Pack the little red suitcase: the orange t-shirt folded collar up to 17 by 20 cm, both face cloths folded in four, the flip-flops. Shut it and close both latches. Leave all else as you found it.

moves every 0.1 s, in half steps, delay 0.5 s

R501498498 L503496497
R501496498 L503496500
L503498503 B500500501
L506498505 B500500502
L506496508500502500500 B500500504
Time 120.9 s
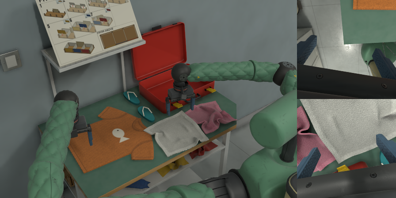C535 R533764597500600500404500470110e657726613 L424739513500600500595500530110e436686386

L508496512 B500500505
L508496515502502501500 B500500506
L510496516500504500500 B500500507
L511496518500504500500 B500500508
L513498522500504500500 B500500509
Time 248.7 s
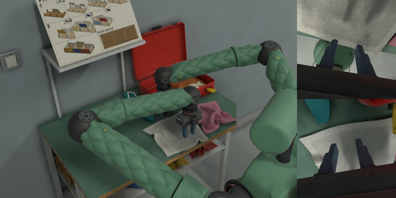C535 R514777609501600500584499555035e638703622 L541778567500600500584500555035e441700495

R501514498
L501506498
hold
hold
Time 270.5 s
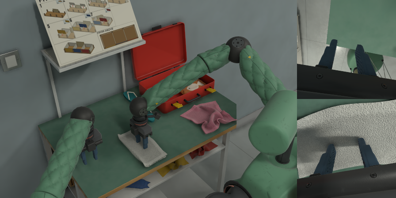C535 R486788565500600500560499420045e598687605 L436758513501600500583500555036e421723390

hold
R503502500500500500500
hold
hold
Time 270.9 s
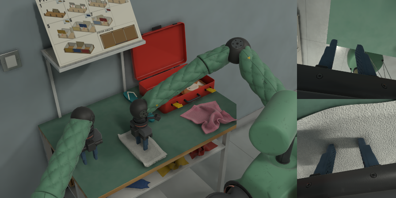C535 R486789565500600500560500420045e598688606 L436758513501600500583500555036e421723390

R503502500500500500493
hold
R503502497500500500490
R503502497500500500490
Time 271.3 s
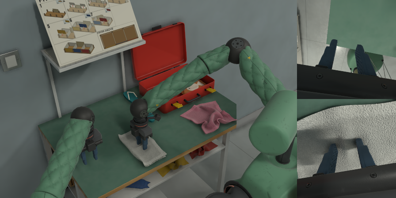C535 R486789565500600500560500420037e598688606 L436758513501600500583500555036e421723390

R504502498500500500493
hold
R503502500500500500492
R503502500500500500493
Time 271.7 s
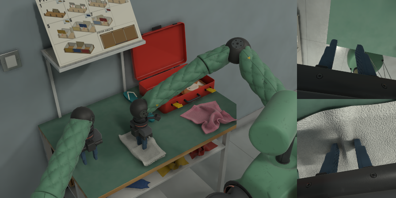C535 R486789565500600500560500420021e598688606 L436758513501600500583500555036e421723390

hold
hold
R503502500500500500495
R503502500500500500495
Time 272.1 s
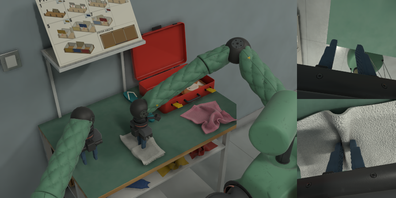C535 R486789565500600500560500420009e598688606 L436758513501600500583500555036e421723390

R503502500500500500495
hold
hold
hold
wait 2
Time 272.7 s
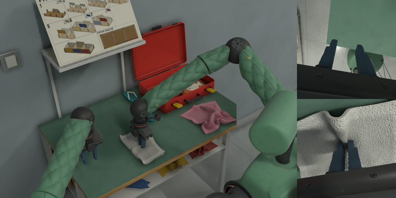C535 R486789565500600500560500420008e598688606 L436758513501600500583500555036e421723390

R503492500
R503478500
R504462501
R506450502
R507444504
R508442506
R509444508
R512446510
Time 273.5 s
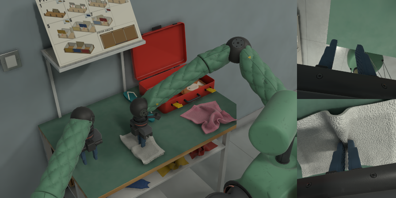C535 R486785565500600500560500420008e599686605 L436758513501600500583500555036e421723390

R515446510
R517448511
R518448513
R518450516
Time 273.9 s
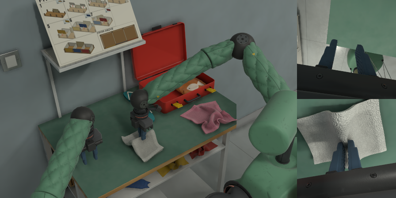C535 R488775567500600500560500420008e603681605 L436758513501600500583500555036e421723390

R515460513
R512470510
R509482505
hold
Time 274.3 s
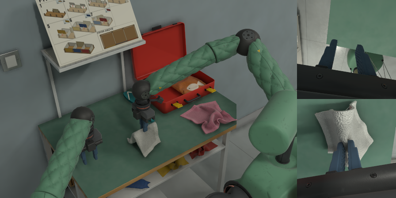C535 R490764569500600500560500420008e608677605 L436758513501600500583500555036e421723390

hold
hold
R503496500
hold
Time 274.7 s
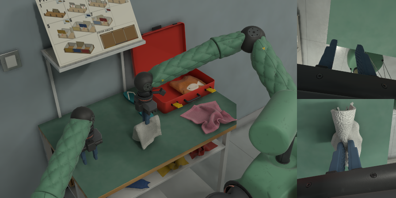C535 R492758572500600500560500420008e612675605 L436758513501600500583500555036e421723390

hold
hold
hold
hold
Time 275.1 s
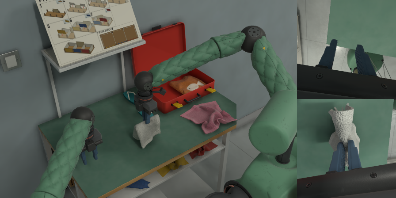C535 R493758572500600500560500420008e612675605 L436758513501600500583500555036e421723390

hold
hold
hold
hold
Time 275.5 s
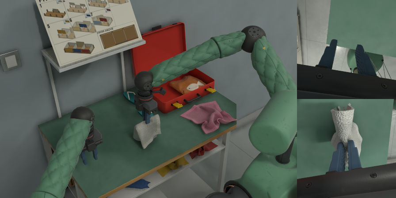C535 R493758572500600500560500420008e612675605 L436758513501600500583500555036e421723390

hold
hold
hold
hold
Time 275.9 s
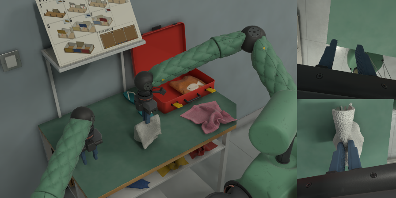C535 R493758572500600500560500420008e612675605 L436758513501600500583500555036e421723390

hold
hold
hold
hold
